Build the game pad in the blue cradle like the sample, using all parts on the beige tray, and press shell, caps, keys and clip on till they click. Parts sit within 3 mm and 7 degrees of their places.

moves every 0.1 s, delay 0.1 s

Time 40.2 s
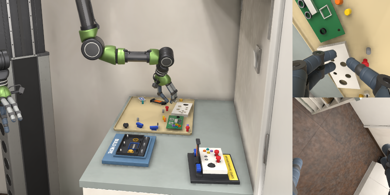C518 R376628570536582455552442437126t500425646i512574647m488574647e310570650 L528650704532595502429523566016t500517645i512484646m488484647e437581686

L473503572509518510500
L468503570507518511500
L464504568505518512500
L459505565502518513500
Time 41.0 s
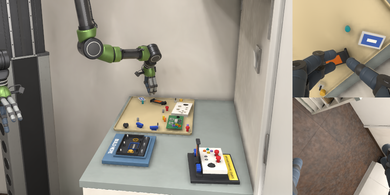C518 R376628570536582455552442437126t500425646i512574647m488574647e310570650 L503654749506600499460504591016t500517645i512484646m488484647e434581690

L471515527498509505500
L483511515
hold
L498501501500501500500
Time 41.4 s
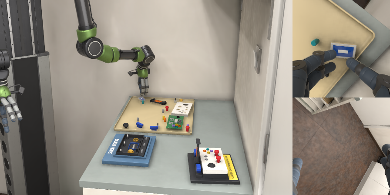C518 R376628570536582455552442437126t500425646i512574647m488574647e310570650 L495658756501600496467504594016t500517645i512484646m488484647e434581691

L499500500
hold
hold
L498506499
L496513498500499500500
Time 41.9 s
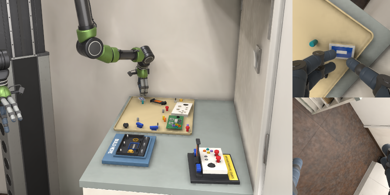C518 R376628570536582455552442437126t500425646i512574647m488574647e310570650 L495659756501600496467504594016t500517645i512484646m488484647e433581691

L496515498
L498513498
L500509499
L500506499
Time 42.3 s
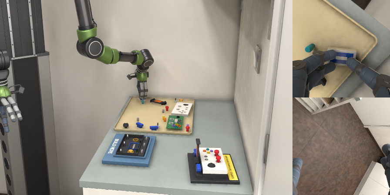C518 R376628570536582455552442437126t500425646i512574647m488574647e310570650 L494664756501600496467504594016t500517645i512484646m488484647e434581691

L500504500
L499503499
L495503496t500501501
L490503492t500502501
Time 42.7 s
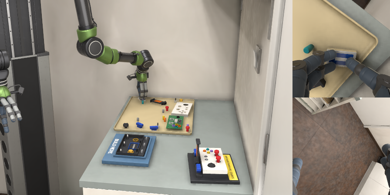C518 R376628570536582455552442437126t500425646i512574647m488574647e310570650 L494664756501600497467504594015t500516645i512484646m488484647e434581691

L486503488
L484503487
L487503490
Lt500503501
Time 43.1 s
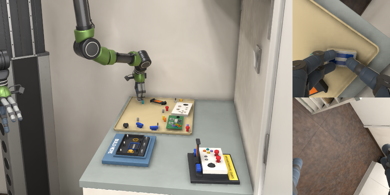C518 R376628570536582455552442437126t500425646i512574647m488574647e310570650 L490664753502600497467504594015t500516645i512484646m488484647e430582688

L496499497t500503502
L498493499
L499484499
L500477500
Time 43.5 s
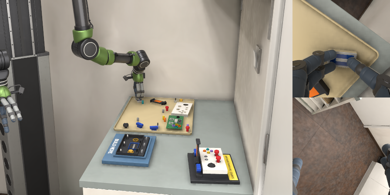C518 R376628570536582455552442437126t500425646i512574647m488574647e310570650 L489662752501600496467504594018t500519647i512484646m488484647e428582687

L499480499t500499499
Lt500498499
hold
hold
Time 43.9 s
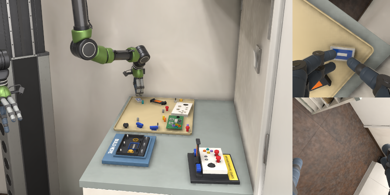C518 R376628570536582455552442437126t500425646i512574647m488574647e310570650 L489657752501600496467504594017t500517646i512484646m488484647e427582686

hold
L499500500502498495500t500508500i500492501m500492500
L498500500503496491500t500516500i500484501m500483500
L497500499504494488500t500518499i500482500m500481499
L496500499505493486500
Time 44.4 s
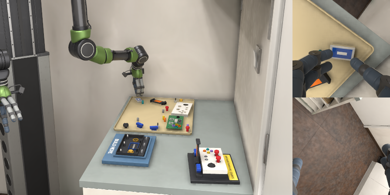C518 R376628570536582455552442437126t500425646i512574647m488574647e310570650 L489657752509600499463505593042t500530646i512472647m488471647e424582684

L496501499505492485500t500507500
L496502499506492485500t500503500m500497500
L497502499506493486500
L497503499505494487500i500499500
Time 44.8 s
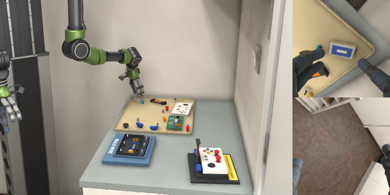C518 R376628570536582455552442437126t500425646i512574647m488574647e310570650 L488658752526596507456506590055t500537645i512465647m488464646e418582678

L497503499505494488500
L497503499504495490500
L498502499503497493500
hold
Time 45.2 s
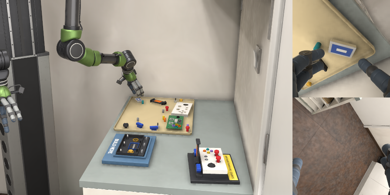C518 R376628570536582455552442437126t500425646i512574647m488574647e310570650 L488659752538592513452507587056t500537645i512465647m488464646e414581674

hold
hold
L502506501
L504511501
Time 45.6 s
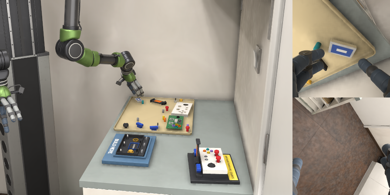C518 R376628570536582455552442437126t500425646i512574647m488574647e310570650 L488659752539591513451508587056t500537645i512464647m488464646e413581674

L506515502
L506515502
L505512502
L504509501
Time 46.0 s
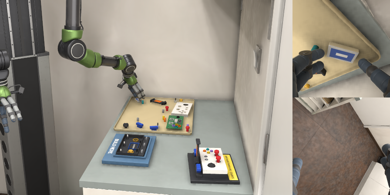C518 R376628570536582455552442437126t500425646i512574647m488574647e310570650 L490664752538591513451508587056t500537645i512464647m488464646e416581677

L502506501
L501504501
hold
hold
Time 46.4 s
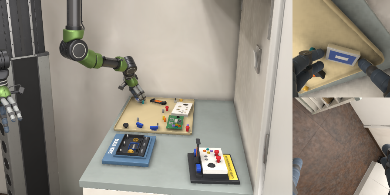C518 R376628570536582455552442437126t500425646i512574647m488574647e310570650 L490666753538591514451507587055t500537645i512464647m488464646e417581678

hold
L500501500t500495500i500505500m500505500
L500501500500500500500
Li500505500m500505500
Lt500499500i500501500m500501500
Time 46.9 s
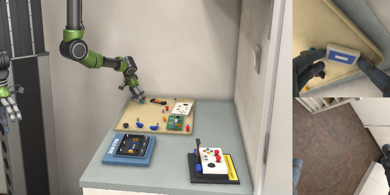C518 R376628570536582455552442437126t500425646i512574647m488574647e310570650 L491666753538591514451507587049t500534645i512467647m488468647e417581678

Lt500487497i500510498m500509498
Lt500476492i500519495m500517495
Lt500470489i500525493m500522494
Lt500477492i500524493m500513496
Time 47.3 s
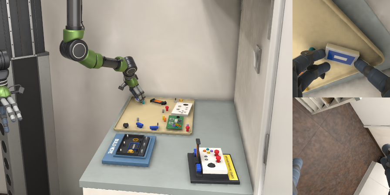C518 R376628570536582455552442437126t500425646i512574647m488574647e310570650 L491666753538591514451507587036t500527643i512465646m488482643e417581678

L500494499t500485496i500523495m500504500
L500483499t500494500i500519497m500494503
L504472497t500499501i500515498m500489504
L510466491t500500501i500513498m500489503
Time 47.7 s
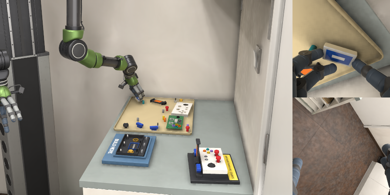C518 R376628570536582455552442437126t500425646i512574647m488574647e310570650 L491662753538591514451507587037t500528644i512465647m488483644e416581677

L520465481500502500500t500499501i500510499m500491502
L531468469500504500500t500499500i500508499m500494501
L540473458500505500500t500496499i500510498m500498500
L544478449500506500500t500494499
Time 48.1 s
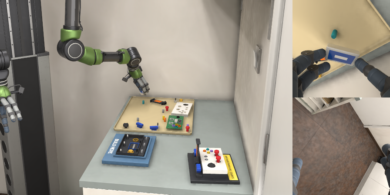C518 R376628570536582455552442437126t500425646i512574647m488574647e310570650 L500650743539591513454507589044t500531645i512467647m488474646e414581678

L544482443500506500500t500492498i500511498m500502500
L541485438499507500500t500490498i500512498m500504500
L537488434499507500500
L533491431499507500500
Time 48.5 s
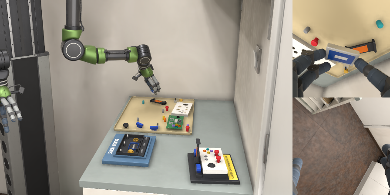C518 R376628570536582455552442437126t500425646i512574647m488574647e310570650 L514645723539591510461506592041t500530645i512467647m488477646e416582683

L529493429499507499500t500493499i500511498m500499500
L524495427499507499500t500495499i500509498m500497500
L518496426499507500500t500497500i500508499m500496501
L514497425499507500500t500498500i500507499m500496501
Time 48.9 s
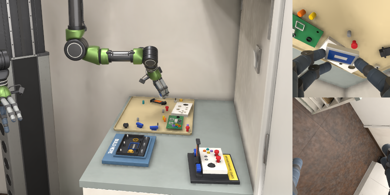C518 R376628570536582455552442437126t500425646i512574647m488574647e310570650 L523643698540591507468506595042t500531645i512467647m488476646e421582685

L509498424499507500500t500497500
L504499423499507500500t500496499i500508499m500499500
L498500423499507500500t500495499
L493501424499507500500i500509499
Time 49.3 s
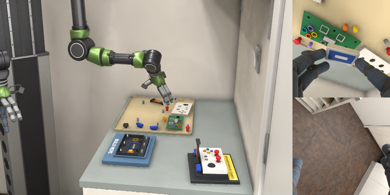C518 R376628570536582455552442437126t500425646i512574647m488574647e310570650 L525642671541591504476506597044t500531646i512468647m488474646e427582684

L487503425499507500500m500501500
L483504426499507500500t500494499
L478505427499507500500i500508499
L474506428499506501500t500495499
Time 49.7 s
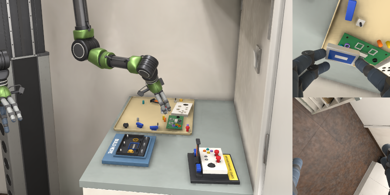C518 R376628570536582455552442437126t500425646i512574647m488574647e310570650 L519643645541591501483507598043t500531646i512468647m488474646e431582680

L469508430499506501500t500496499i500507499m500499500
L465509432499506501500
L460511436499507500500t500497500i500506499m500498500
L457514439499506500500i500507499m500499500
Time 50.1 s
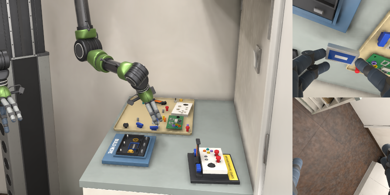C518 R376628570536582455552442437126t500425646i512574647m488574647e310570650 L508646622541591498490507599044t500531646i512467647m488474646e434581673

L456517444499506500500t500495499i500509498m500501500
L457521451499505501500t500494498
L463524462499504501500
L472526474499503501500t500494499i500507499
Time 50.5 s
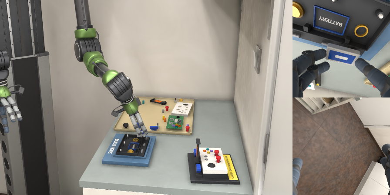C518 R376628570536582455552442437126t500425646i512574647m488574647e310570650 L493653604541591495496507600043t500531645i512468647m488474646e435579664

L482522485i500509498
L491513493t500493499i500510498m500502499
hold
Li500508499m500501500
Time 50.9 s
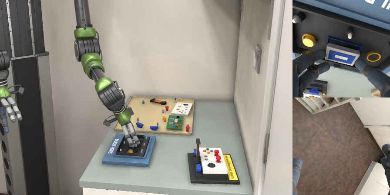C518 R376629570536582455552442437126t500425646i512574647m488574647e310570650 L488659600541591494498507600043t500531645i512468647m488475646e435578661

Lt500494499
Lm500499500
Lt500496499i500508498m500499500
L499499501501500501500i500507498m500498500
L499500502502500502500
Lt500495499i500509498m500499500
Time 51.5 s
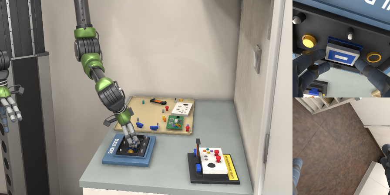C518 R376628570536582455552442437126t500425646i512574647m488574647e310570650 L488659600540592495498507600043t500531645i512468647m488474646e435578660

L499502501t500492498i500511498m500503499
L499502501t500489498i500513498m500504499
L499503501m500505499
L499502501t500490498m500503500
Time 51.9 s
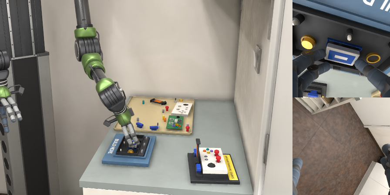C518 R376628570536582455552442437126t500425646i512574647m488574647e310570650 L488660600539592496498506600041t500530645i512467647m488477645e436578660

L499502501t500493499i500511498m500500501
Lt500495499i500510498m500498500
Lt500497500i500509499m500496501
Lt500498500i500508499m500496501
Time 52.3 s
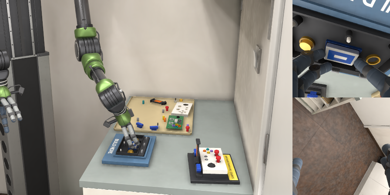C518 R376628570536582455552442437126t500425646i512574647m488574647e310570650 L488661600539592496498506600041t500530645i512467647m488477645e436578659

Li500507499m500496501
hold
Lt500498499i500506499
Lt500499500i500503500
Lt500499500i500500501m500501500
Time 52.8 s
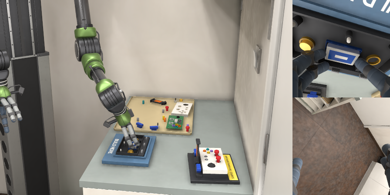C518 R376628570536582455552442437126t500425646i512574647m488574647e310570650 L488661600539592496498506600045t500532646i512467647m488473646e436578659

Lt500501500i500498500m500499500
Lt500502500i500497500m500498500
Lt500504500i500496499m500496500
Lt500505500i500495499m500492500
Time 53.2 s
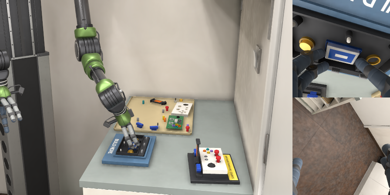C518 R376628570536582455552442437126t500425646i512574647m488574647e310570650 L488661600539592496498506600049t500534646i512465647m488472646e436578660

Li500499499m500492500
hold
hold
hold
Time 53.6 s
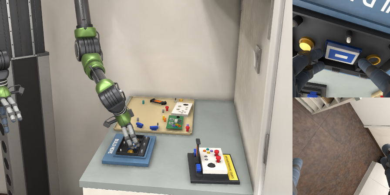C518 R376628570536582455552442437126t500425646i512574647m488574647e310570650 L488661600539592496498506600057t500537646i512463646m488464646e436578660

L500498501
L500494501
L498488501
L494482502
L493482502
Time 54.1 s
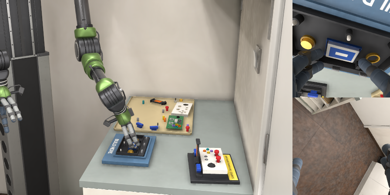C518 R376629570536582455552442437126t500425646i512574647m488574647e310570650 L488658600539592496498506600057t500537646i512463646m488464646e435578661

L494487501
L497494501
hold
hold
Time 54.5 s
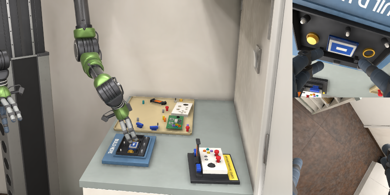C518 R376628570536582455552442437126t500425646i512574647m488574647e310570650 L486654600539592496498506600057t500537646i512463646m488464646e434579662

L512495506498492500500t500495499i500504500m500504500
L524491511495483500500t500488499i500512500m500512500
L536489518492473501500t500488500
L542491523489467501500t500488500i500512500m500512500
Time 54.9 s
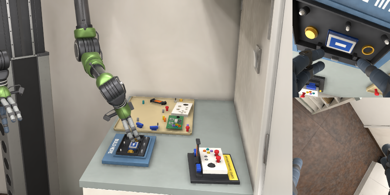C518 R376628570536582455552442437126t500425646i512574647m488574647e310570650 L491653602539592497486509599044t500530645i512469647m488470646e436579662

L546493528487463501500t500496500i500504500m500503500
L547494531486460501500t500491497i500507498m500507498
L546495534485459501500t500497500i500503500m500503500
L545496537484459500500t500497501i500504501m500504501
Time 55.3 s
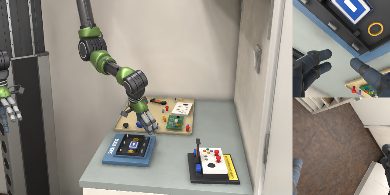C518 R376628570536582455552442437126t500425646i512574647m488574647e310570650 L507651611538593500445522581026t500521644i512478646m488478646e443578664

L543497540483460499500i500503501m500502501
L542497542482460499500t500492497i500506498m500506498
L540498544482460499500t500480491i500516494m500516494
L539498546481460498500t500501500i500501500m500500501
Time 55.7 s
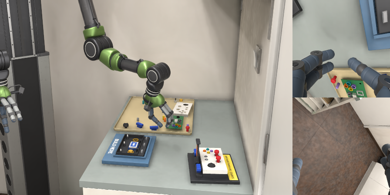C518 R376628570536582455552442437126t500425646i512574647m488574647e310570651 L522650625538593499415535540016t500516644i512483646m488483646e448578669

L537498548482460498500t500507503i500497502m500496502
L535498551482460497500
L532499553482461497500
L530500555482460496500
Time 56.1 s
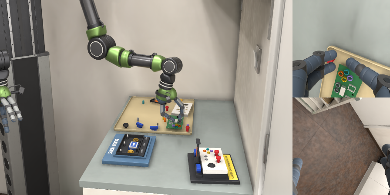C518 R376628570536582455552442437126t500425646i512574647m488574647e310570650 L536649641540592498409539488019t500518645i512483646m488483646e450578676

L528500557483460496500i500499500
L526499559484459496500
L524500561485459496500
L521501562486459495500
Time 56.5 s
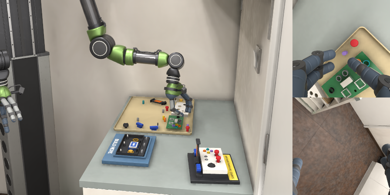C518 R376628570536582455552442437126t500425646i512574647m488574647e310570650 L546649661544590500429535439020t500519645i512482646m488482646e450579682

L518501564488459495500
L515501565489458496500
L512501566490457497500
L510502567491457497500
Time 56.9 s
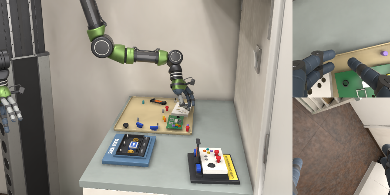C518 R376628570536582455552442437126t500425646i512574647m488574647e310570650 L553650683546588509469526408020t500519645i512482646m488482646e449579687

L507502568493457497500
L504503569494457498500
L501503570496456499500
L498504570497456500500
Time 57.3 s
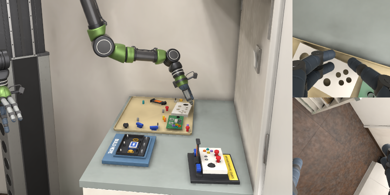C518 R376628570536582455552442437126t500425646i512574647m488574647e310570650 L556651707539589523519517403020t500519645i512482646m488482646e450579691

L495505570499457501500
L493506569500458502500
L490508566501460503500
L488509561502464504500
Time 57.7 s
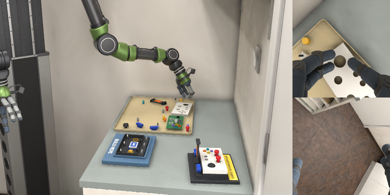C518 R376628570536582455552442437126t500425646i512574647m488574647e310570650 L555654732522590537565515425020t500519645i512482646m488482647e454577696

L488511549502472504500
L490512537502481503500
L493509521501489501500
hold
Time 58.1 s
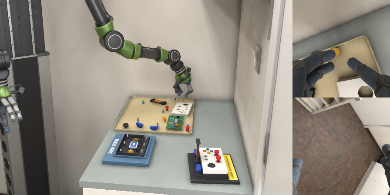C518 R377628570536582455552442437126t500425646i512574647m488574647e310570650 L551658749505590543584519450020t500519645i512482646m488482647e460574700

L498501502
hold
hold
hold
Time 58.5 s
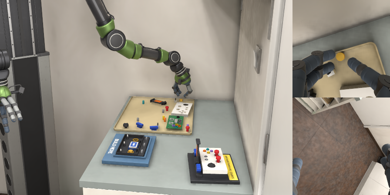C518 R376628570536582455552442437126t500425646i512574647m488574647e310570651 L551659750504590543586519452020t500519645i512482646m488482647e460574701

L499504503500498500500
L498509506500497500500
L498513507500497500500
L499513507
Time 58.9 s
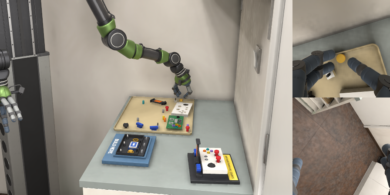C518 R376628570536582455552442437126t500425646i512574647m488574647e310570650 L550662751503590543587519454020t500519645i512482646m488482647e462573702

L499511506
L499508504
L499504502
hold
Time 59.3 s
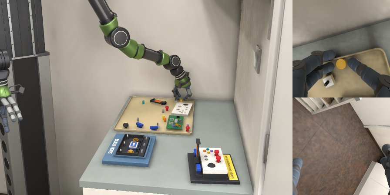C518 R376628570536582455552442437126t500425646i512574647m488574647e310570651 L550665753502590543587519455020t500519645i512482646m488482647e465571704

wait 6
L499499499
hold
L499498499
hold
hold
hold
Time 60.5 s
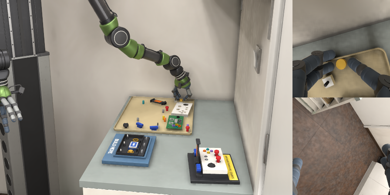C518 R376628570536582455552442437126t500425646i512574647m488574647e310570650 L550665753502590543587519455020t500519645i512482646m488482647e465571704

Lt500495500i500505500m500505500
hold
hold
hold
Lt500498500m500503500
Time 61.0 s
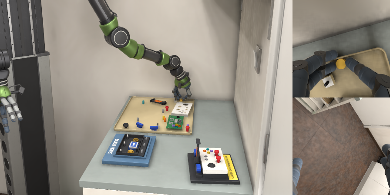C518 R376628570536582455552442437126t500425646i512574647m488574647e310570650 L550665753502590543587519455012t500515646i512486646m488485647e465571704

Lt500497499m500505499
Lt500496499m500506499
Lt500495499m500507498
Lm500507498
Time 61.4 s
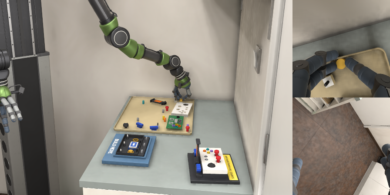C518 R376628570536582455552442437126t500425646i512574647m488574647e310570650 L550665753502590543587519455011t500514646i512487646m488486647e465571704

Lm500507497
hold
hold
L499488500
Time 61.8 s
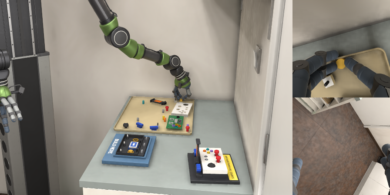C518 R376628570536582455552442437126t500425646i512574647m488574647e310570650 L550665753502590543587519455010t500514646i512487646m488487647e465571704

L498477498
L494468490500501500500
L489468477500503500500t500503500m500495502
L483472463499506501500
